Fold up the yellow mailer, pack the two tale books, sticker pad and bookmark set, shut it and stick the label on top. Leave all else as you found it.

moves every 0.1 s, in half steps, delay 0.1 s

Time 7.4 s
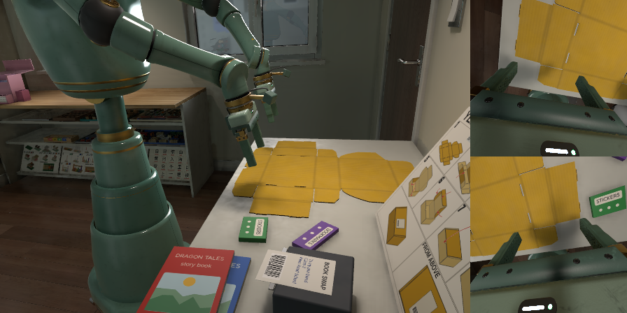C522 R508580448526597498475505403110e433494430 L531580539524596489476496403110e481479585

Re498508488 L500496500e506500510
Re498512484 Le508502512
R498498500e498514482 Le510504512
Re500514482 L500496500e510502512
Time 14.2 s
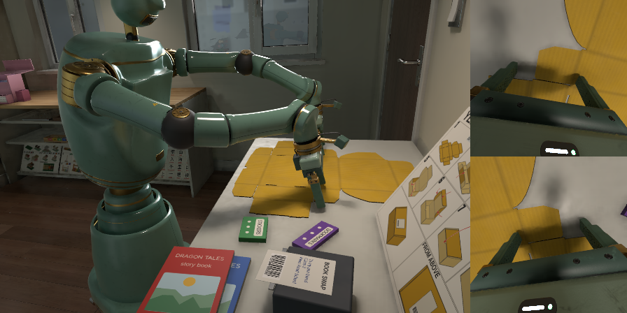C522 R550609442526597497474504403110e466552425 L572609525524597490474496403110e507534577

hold
R500502502
hold
hold
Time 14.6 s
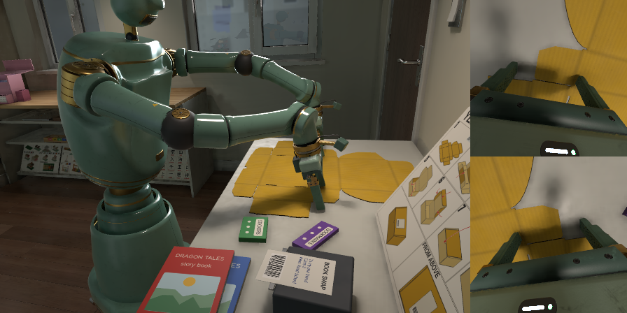C522 R550610442526597497474504403110e466552426 L572609525524597491474498404110e507534577

R500504502
R500508502
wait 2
R494506514 L488506492
R489504528 L476504485
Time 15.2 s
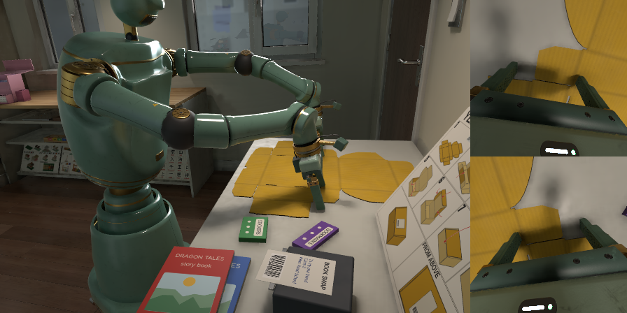C522 R550610442526597496474503403110e466552426 L572609525525597491474498404110e507534577

R481504538504500504500 L463502477496498506500
R473504541506500510500 L456502479498498512500
R455504537508498520500 L444502493503500522500
R439504531511500528500 L434502510505500530500
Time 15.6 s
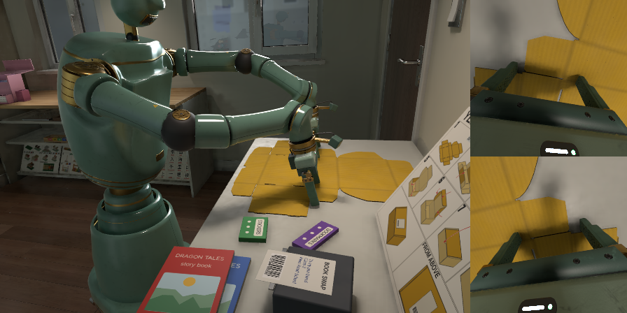C522 R547610448523597497475503403110e466553426 L566609522522597492474497404110e507532577

R439506523511500530500 L436502517505500532500
R448506517509500528500 L448502515505500528500
R480506506506502518500 L480502504502500516500
R510504500 L512502496
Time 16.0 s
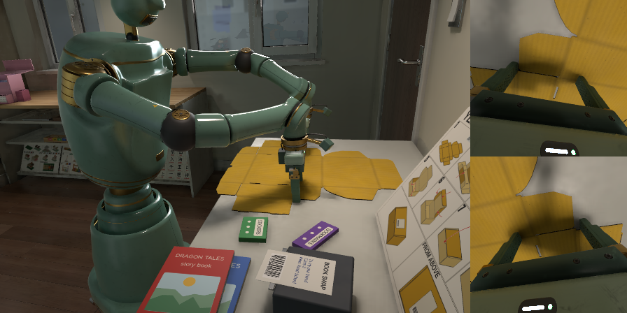C522 R535610454504600502476503403110e465552425 L553610524501600496474497404110e507531579

R526504495 L528502489
R532504495 L530502489
R522504501 L518504490
R512504508 L506504488
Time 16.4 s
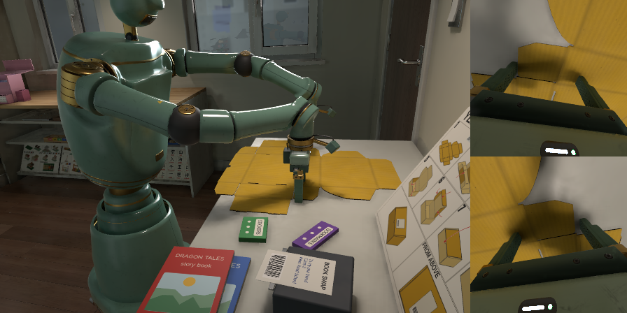C522 R538610453500600503474503404110e469551432 L557610523499600497475497403110e507534573

R508504512 L502504486
R506504512 L500504486
hold
R504504510
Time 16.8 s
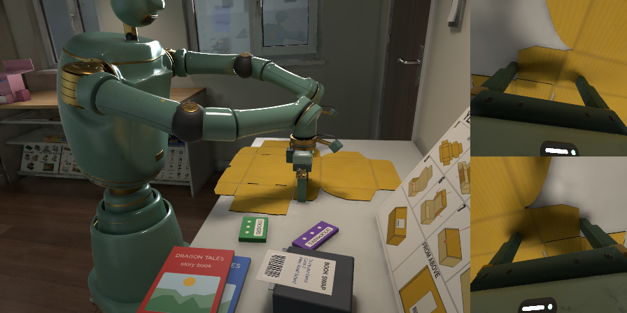C522 R540610454500600502474502404110e470550434 L558610522499600498475498403110e507535570

hold
hold
R506490510 L498490490
R506476512 L500476490
R504464516 L498464486e500474502
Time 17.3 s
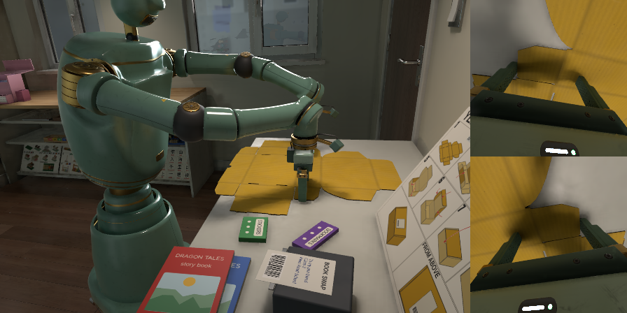C522 R541609454500600503474503403110e470549434 L558608521499600498475498403110e507534571

R502462520504498498500 L492462480
R505464524 L489464476
R505472524 L491474476
R498502502 L498504498
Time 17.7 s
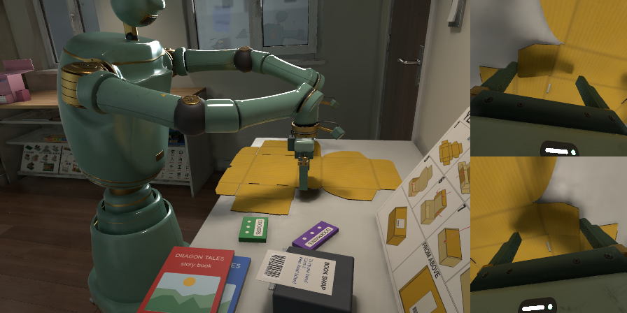C522 R541602456501600502474502403110e471547434 L558601519500600498475498403110e507529570

R494534480 L505534522
R496546480 L504546520
R498538492 L502538506
R498522506 L496522496
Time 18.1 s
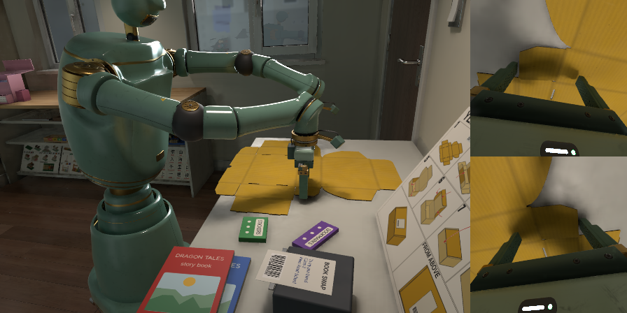C522 R540608453501600504475504403110e470549432 L558608522499600497474497403110e507533572

R502502512 L496502490
R502482512 L496482490
R502466512 L496466490
R502460516 L494462484
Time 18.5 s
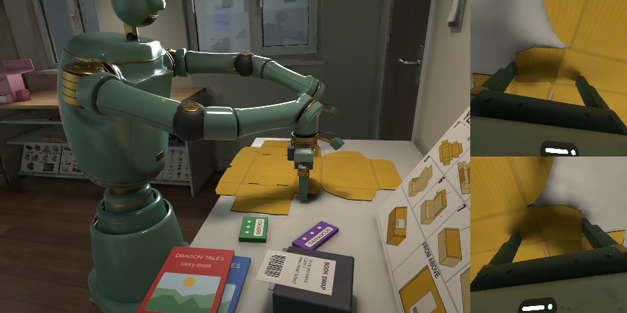C522 R541608455501600504475504403110e470550434 L558607521499600497475497403110e507534571

R502462520 L494462482
R505466522 L493466478
R507470526502500500468 L493470474498500500468
R505472526506500498500 L493472474494500502500
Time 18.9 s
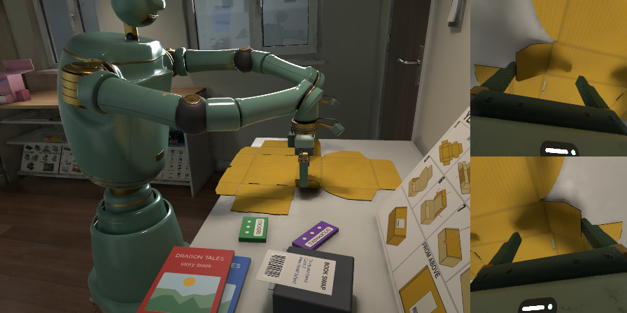C522 R542599459501600504475505403092e472545436 L557598516499600496475496403096e507529569

R505476530510500498460 L491476472488500504460
R509484534518500496500 L491484464480500504474e500496504
R511496546526500493489 L487494454474500507486e498506504
R511512548530500491500 L487512454472500507500e500522504
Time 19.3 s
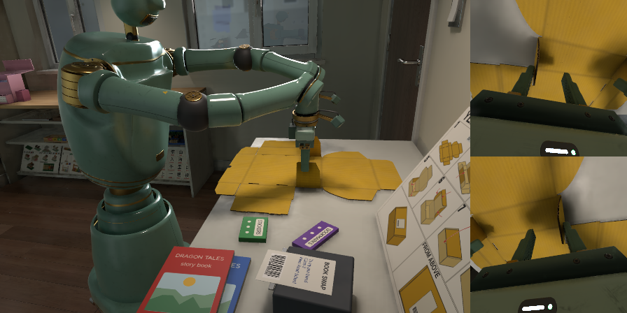C522 R544596466504599515475515404042e473545436 L555595509496599485475484404042e507528569

R509528542528500491500 L489528458474500507500
R507538528518500496500 L493536472480500504500
R504538516510500498500 L496538484488500502500
R500532508506500498500 L498534494
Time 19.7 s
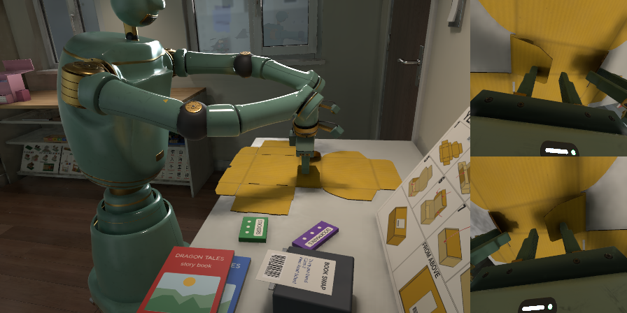C522 R546602474508595531476532408041e471550438 L553602501491595469476468409042e507534568

R498526502 L498526498498500500500
R498514498 L498512500
L498504502
hold
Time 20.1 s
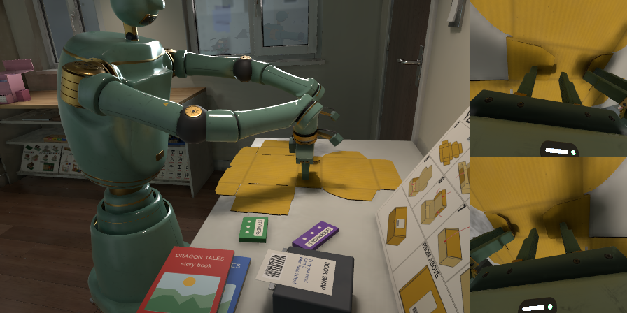C522 R546606475509594533477534409041e471553439 L553606501491594467476466409042e506538568

R498500500498500500504 L500498502502500500504
R498474496492500502500e506478496 L500470506508500498500
R496444488486500504507e510458492 L500440512514500498507
R491426478482500504500 L503426522518500496500
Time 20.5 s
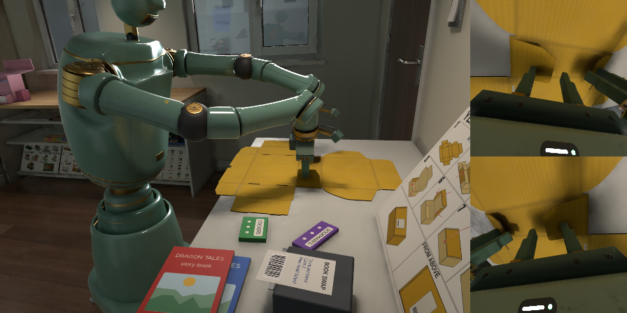C522 R546603474508595529476530408052e471551438 L553602502492595471475470408052e506536568

R485430466478500507508 L503432534522500493508
R481438460476500507500 L501440542526500493500
R471446463476500507513 L491448548526500495513
R441466475482500504500 L461466551518500498500e499448548
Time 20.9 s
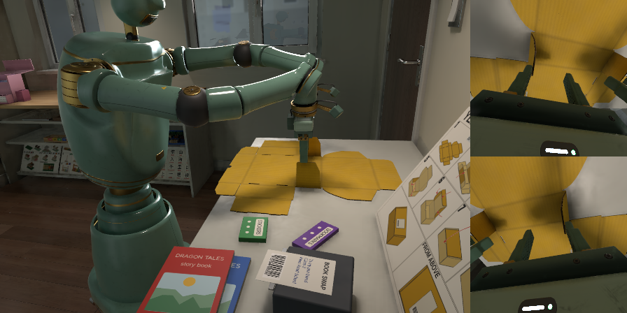C522 R542588467504599513475514404072e473541435 L553588509497599487475487404072e507524570

R414490490490500504513 L429488550510500498513
R400506496494500504500 L413502550506500500500
R400512496496500504508 L413510550506500500508
R402520496496500502500 L417520550
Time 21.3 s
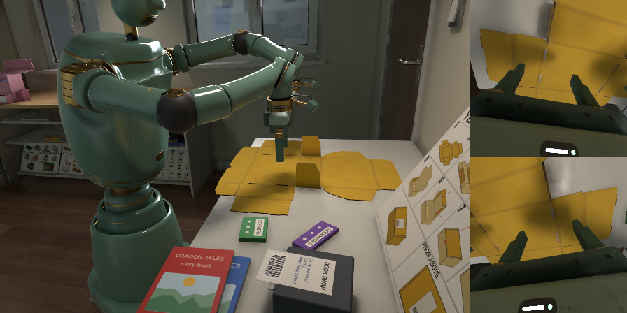C522 R522587464502600505475505403094e464540417 L537586522500600495475495403094e505513588

R406528496498500502508 L417528548502500502508
R408536498 L419534548
R408540498500500504508 L421536546500500502508
R408540496e451528463 L421538546
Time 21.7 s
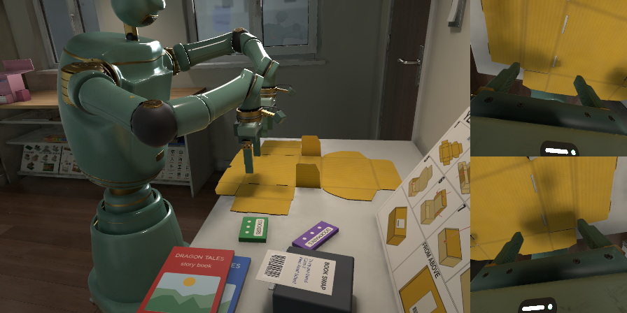C522 R504593464502600504475504403110e456543409 L521592531500600496475496403110e503513598

R414536498 L425536544
R446522499 L453522525
L484508508
R496502500
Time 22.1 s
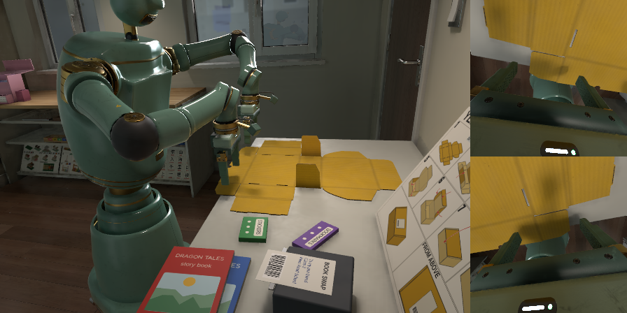C522 R490599463501600504475504403110e447547402 L509599538499600495475495403110e501515607

L500498500
R498498500
hold
hold
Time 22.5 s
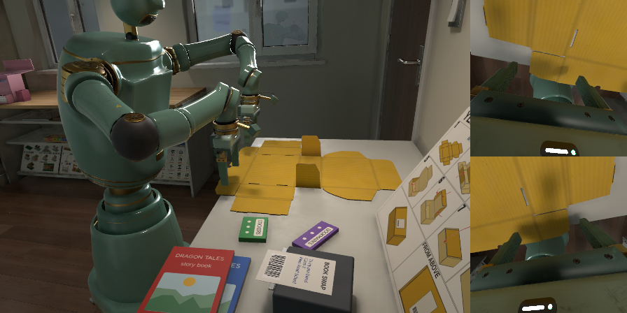C522 R490599463501600504475504403110e447547402 L509599538499600496475495403110e501515607

hold
hold
R504526504 L500524494
R506552506500498500500 L500550488
R506550504 L500550488502498500500
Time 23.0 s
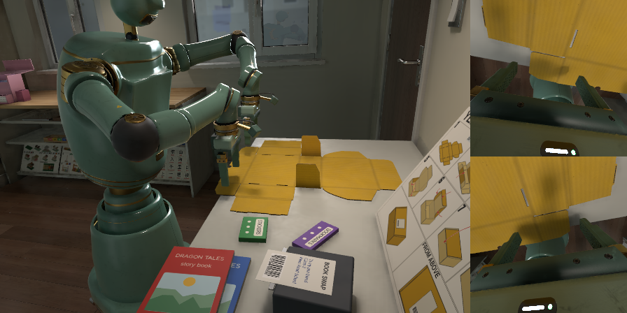C522 R490604464501600504475504403110e447551404 L509602537498600496475495403110e502519605

R504534502 L500536492
R500524502 L498524498
R498518500 L498516502
R498512500 L498510500
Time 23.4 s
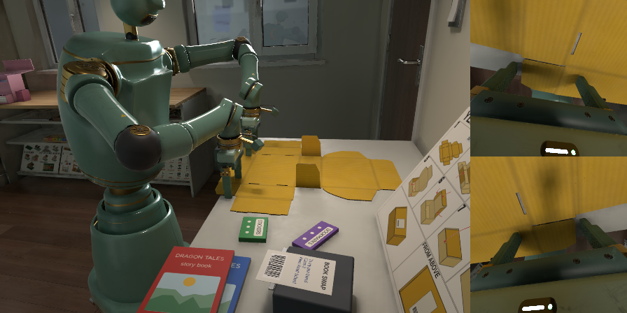C522 R491610464501600503476504403110e447554405 L509610535499600497475496403110e504522602

hold
hold
L500504500
hold
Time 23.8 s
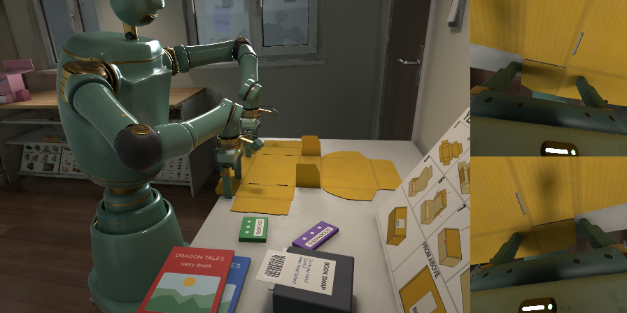C522 R491610464501600502476503403110e447554405 L509610536500600498475498403110e504522602

R500508504 L498502496
R500504510 L498500492
R502504514 L496500486
R502504518 L496500486
L498502490
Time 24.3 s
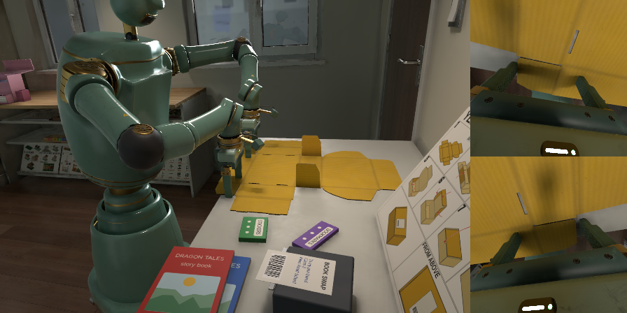C522 R491610466500600503475503403110e448554406 L509610534499600498475498403110e504522600

L498502492
hold
hold
R502490508 L498486492
R502476510 L498472488
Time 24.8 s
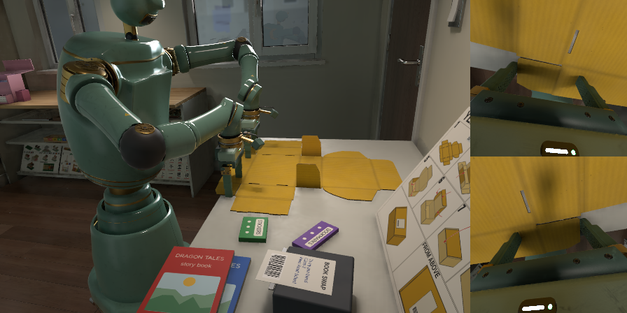C522 R492610466500600502475502403110e449554406 L508610534499600498476498403110e504521600

R500464516 L496464486
R500462520 L492464482
R503466524 L491468478
R503476522 L493474478
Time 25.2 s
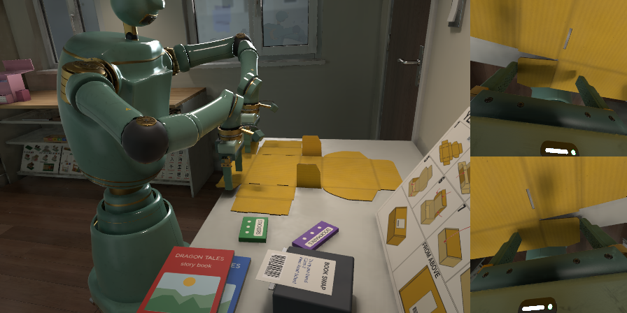C522 R492603468500600502475502403110e452548407 L508603532500600499475498403110e504516599

R498504500 L500504500
R493534478 L505534524
R494544480 L505544522
R498538494e482536496 L500538506
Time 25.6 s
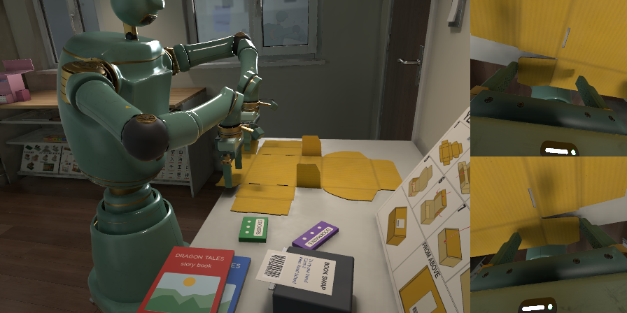C522 R492606466500600503476503403110e449552405 L509606534499600497475497403110e504520602

R500522504502500498500e494524504 L498522494e504510492
R502504510 L498504490
R502482512 L496482490
R500468512 L496466490
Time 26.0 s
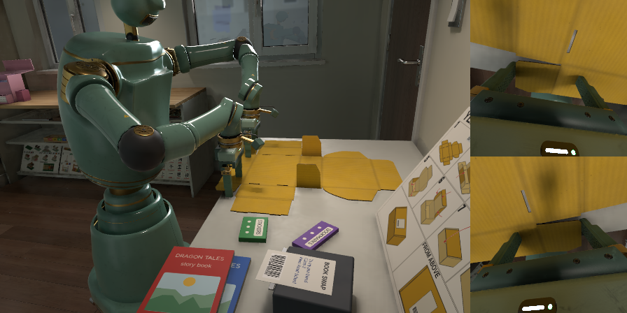C522 R492610466501600504476504403110e448555406 L509610533499600497475497403110e504521600

R502462516 L496462486
R502462518 L496464484
R505466522 L493466478
R505470526502500500468 L491470474498500500468
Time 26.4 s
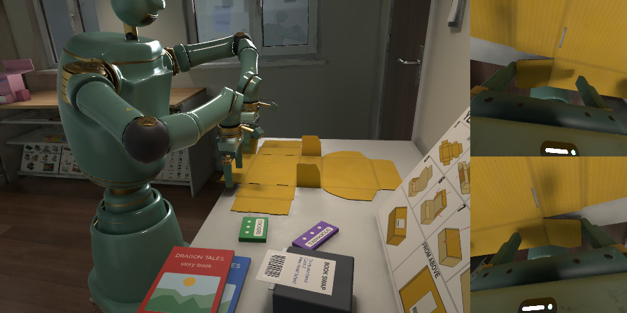C522 R492602469501600504476504403110e452550407 L508602531499600497475496403110e504517599

R505472526506500500500 L493472474494500502500
R505476528510500498460 L493476474488500504460
R509486536520500494474 L491486464480500504474
R511496546528500493479 L487496454474500505483
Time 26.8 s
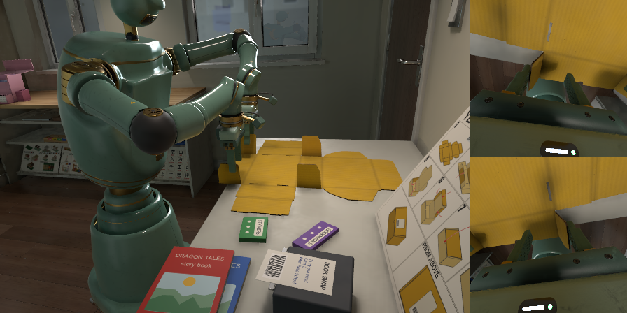C522 R494596476503599510476510404052e454548409 L506596524497599490476490404052e504515598

R511512546528500493500 L487512454472500507500
R511528542526500493500e480558508 L489528458472500507500
R507536530520500494500 L493536472480500504500
R502540518512500496500 L496538484488500502500
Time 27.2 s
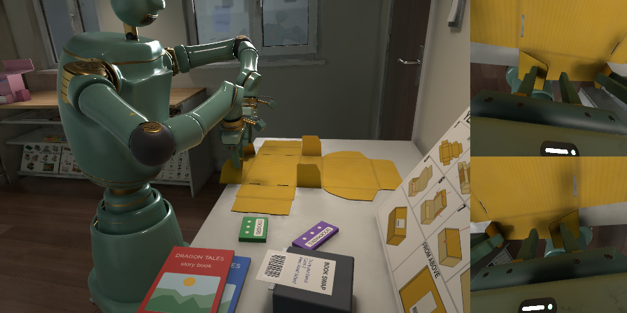C522 R496599485507596528476529407041e452556410 L504599515493596473476472407042e505522599

R500534508 L498534494
R500526502 L500526500
L500514500
R498506498
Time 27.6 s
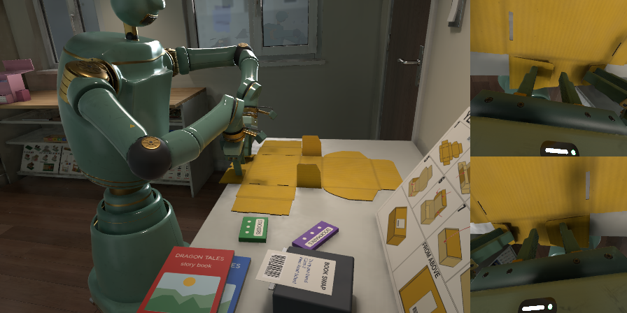C522 R497606487508594533477534409040e449563411 L503606513492594468476467409042e505528599

L500502500
R498500498500500500505 L500498500500500500504
R498474496494500502500 L500470504506500500500
R496444488486500504507 L500440510514500498510
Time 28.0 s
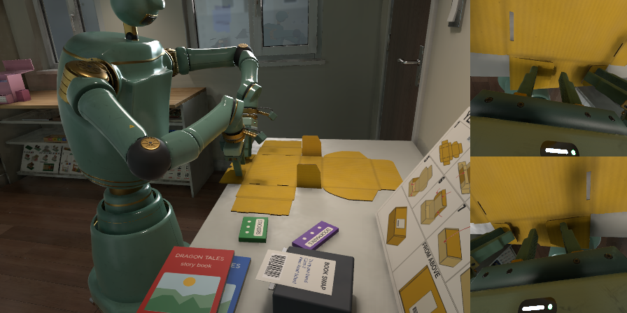C522 R497606487508594532477533409045e451561411 L503606513492595468476467408046e505526599

R493428478480500504500 L505428522518500496500
R493430466476500507508 L509432534522500493508
R497438458476500507500 L515438540526502493500
R501446454476500507500 L519446538526502495500
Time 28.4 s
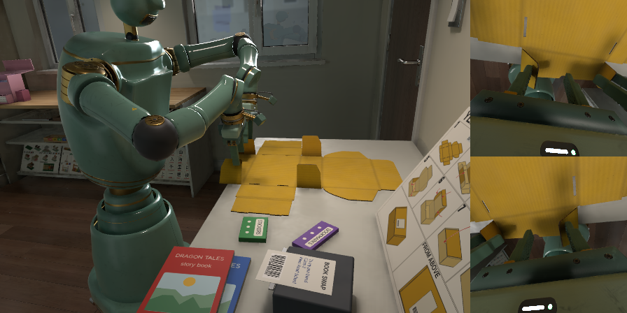C522 R496593482505598520476520405060e455549410 L505592518495598480476479405060e504516598

R499466470484500504500 L513468524516500498500
L504488508
R500498498
L500498500
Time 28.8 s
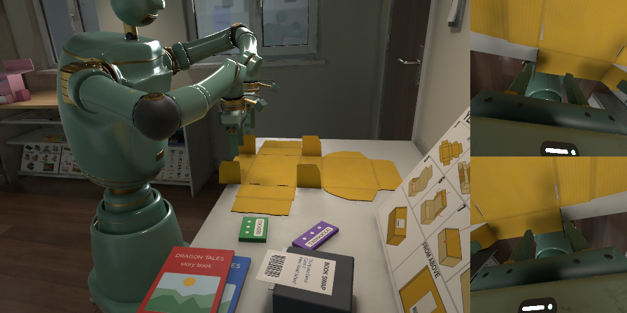C522 R496586476503600509476509403060e458540410 L508585523497600491475491403060e503508597

hold
hold
R489496522500490488487e504510506 L527504467506500500516
R481494544499482476473e506518512 L557508435510500500531
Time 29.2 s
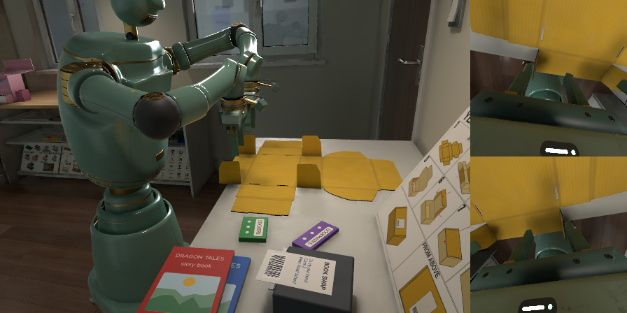C522 R496585477504600509477509403057e458539410 L509585522497600492475492403060e503508597

R479496548501480472500 L566516424510500500500
R479500550501478472492 L566522430508500500510
R481510548499476472500 L569534440506500500500
R483518544499476474494 L571548446504500502509
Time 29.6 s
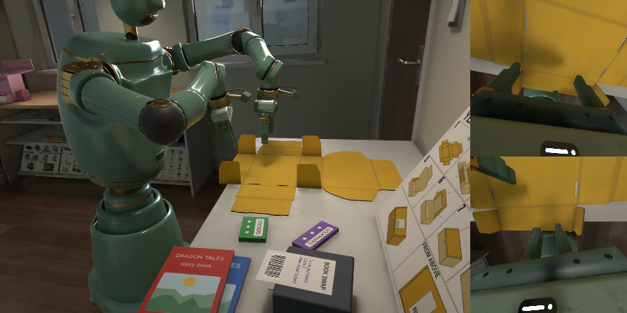C522 R492585488523597511496512401025e459543413 L524589506497600500475499403101e506513576

R485526542499476476500 L569560454
R487534540499476476493 L561564463498500500500
R487536540499474474500 L536564479498500500500
R487536540499474474496 L512560492
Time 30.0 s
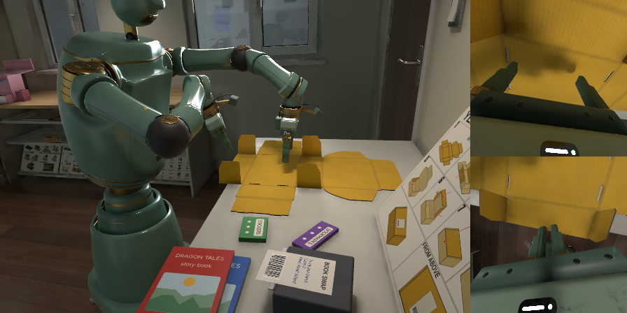C522 R489592497538591516516510402012e460553417 L537602497494600502475500403110e505527558

R485538540497474476500 L502544498
R487538538497476476495 L500530500
R487540534499478476500 L500516502
R489548528500480480500
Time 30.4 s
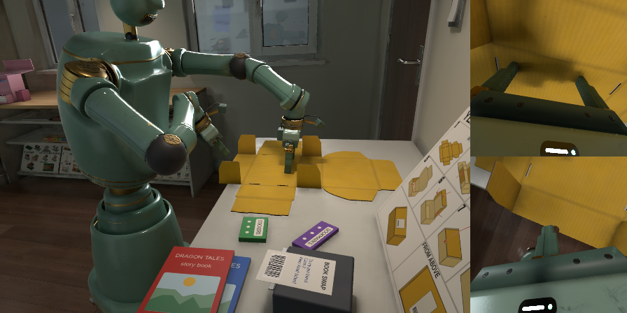C522 R486600506551583523536503407000e456565421 L538610497495600502475501403110e503534554

R492558518500488488500
R496562508500494496500
R508554498
R518538494
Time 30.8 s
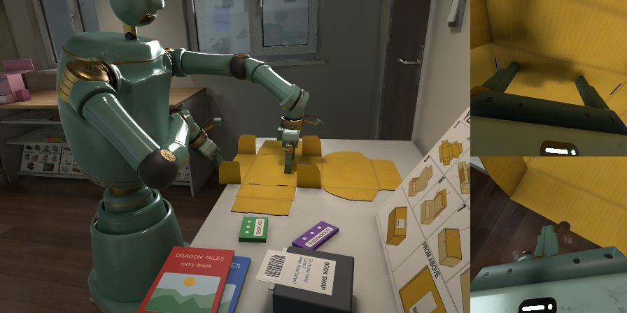C522 R485614509556579527544500410000e449575422 L538610497496600502475501403110e503534555

R518510496
R516484496
R512472496
R512466496
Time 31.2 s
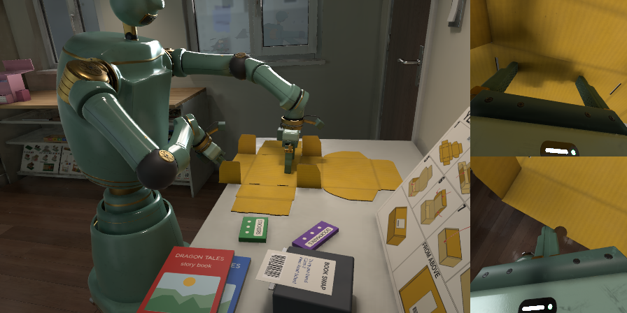C522 R487613508555579527544500410000e450573421 L538610497496600502476501403110e503534555

R520462496
R526460493e522470497
R538458491
R548458489
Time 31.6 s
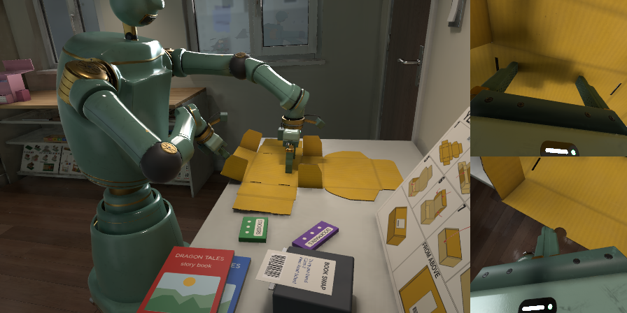C522 R491604508554579528545501410000e454567420 L539609497497600502476501403110e503534555

R552462487
R550468487
R546478487
R534486489
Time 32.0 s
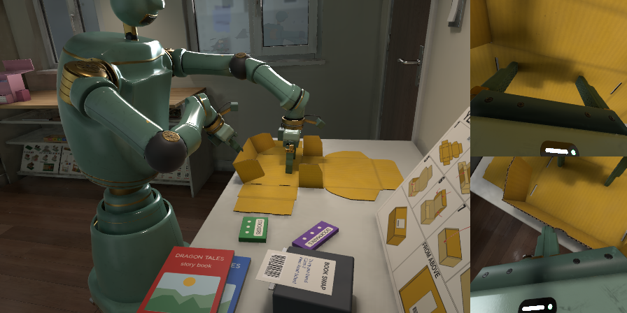C522 R500598505555579528545500410000e457562419 L539610497497600502475501403110e503534555

R498500500
R462510507
R444510509
R442496505
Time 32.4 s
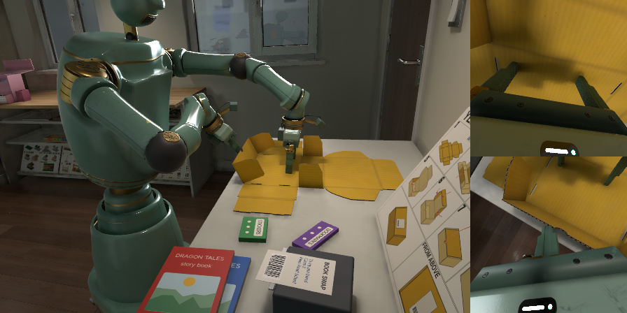C522 R496599506555579527544500410000e457563420 L539610497497600502475501403110e503534555

R456460489
R475430473500502502510e511450478
R495440458500512510509e511438472
R507464450500520520516 L492508504
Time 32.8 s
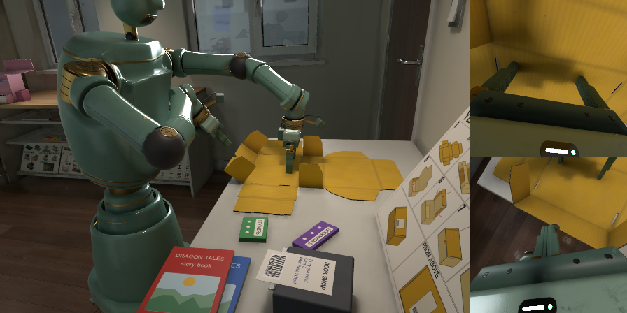C522 R488588501554580525540502409008e457556416 L539610497497600502475501403110e503534555

R513474448503524526500 L494478518e509476524
R513476446503526526508 L501446540e515452550
R511474446503526526500 L510444568496500500500e518454578
R513478444503526526510 L514466590496500500500e512468598
